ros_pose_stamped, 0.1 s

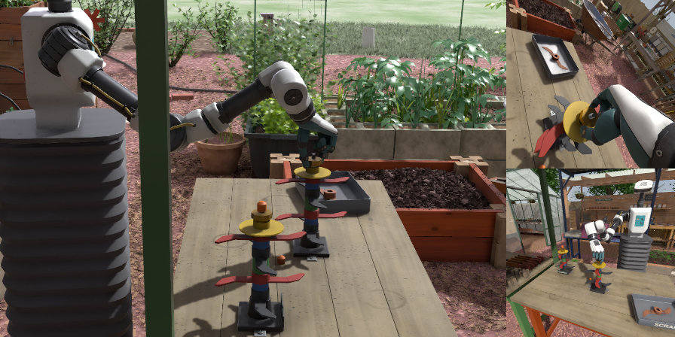R 609 -360 235, 0 0 -100, 84 54 0, 20, tips 15 22 124, 15 71 125, 7 44 71, -10 41 63, -21 39 56. Base. Camera 194 -2081 788, 15 94 -31, 99 -15 1
pose: {position: {x: 0.6093, y: -0.3603, z: 0.2346}, orientation: {x: -0.480, y: -0.877, z: 0.001, w: 0.001}}
gripper: {position: 0.0204}
thumb: {thumb_x: 0.0149, thumb_y: 0.0221, thumb_z: 0.1239}
index: {index_x: 0.0152, index_y: 0.0712, index_z: 0.1252}
middle: {middle_x: 0.0065, middle_y: 0.0437, middle_z: 0.0707}
ring: {ring_x: -0.0096, ring_y: 0.0406, ring_z: 0.0627}
little: {little_x: -0.0209, little_y: 0.0393, little_z: 0.0564}
base: {forward: 0.0000, left: 0.0000, turn_left: 0.000}

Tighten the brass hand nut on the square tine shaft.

pose: {position: {x: 0.6094, y: -0.3600, z: 0.2357}, orientation: {x: -0.681, y: -0.733, z: 0.001, w: 0.002}}
gripper: {position: 0.0056}
thumb: {thumb_x: 0.0169, thumb_y: 0.0411, thumb_z: 0.1192}
index: {index_x: 0.0174, index_y: 0.0510, index_z: 0.1194}
middle: {middle_x: 0.0065, middle_y: 0.0437, middle_z: 0.0685}
ring: {ring_x: -0.0096, ring_y: 0.0406, ring_z: 0.0600}
little: {little_x: -0.0205, little_y: 0.0399, little_z: 0.0544}
base: {forward: 0.0000, left: -0.0001, turn_left: 0.000}
